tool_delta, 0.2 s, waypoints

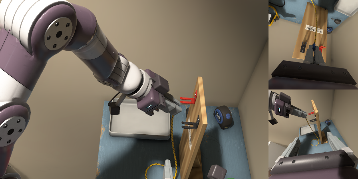R 155 718 361, 5 50 87, 99 6 -10, 94. L 132 728 542, 71 70 8, -10 0 99, 9. Camera 1058, 3 77 63, 100 -4 0

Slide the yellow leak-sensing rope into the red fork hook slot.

R500501501 L494535506499500498491
